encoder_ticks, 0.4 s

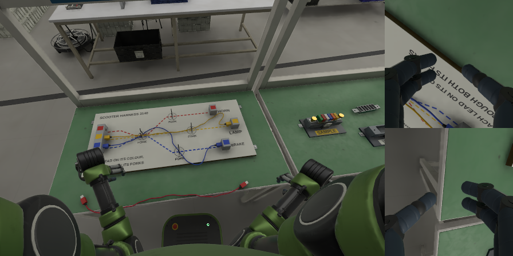R joints 51 -15 122 -20 -112 -74, 266 -441 106, 34 7 -94, 90 27 34, 32, tips 0 -25 145, 12 24 146, -12 24 147. L joints 26 -13 120 -21 -106 -90, 354 347 106, 20 -27 -94, -49 80 -34, 32, tips 0 25 146, 12 -24 146, -12 -23 146. Torso joints 816. Base. Camera 101 -4 901, 54 -3 -84, -5 -100 0
2633,1876,3431,1817,779,1204,32,0,-25,145,12,24,146,-12,24,147,2349,1903,3408,1807,842,1022,32,0,25,146,12,-24,146,-12,-23,146,816,0,0,2048

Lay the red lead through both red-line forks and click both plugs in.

2671,1875,3433,1763,790,1141,32,0,-25,145,12,24,146,-12,24,147,2337,1866,3439,1791,866,981,32,0,25,145,12,-24,146,-12,-24,146,816,0,0,2048
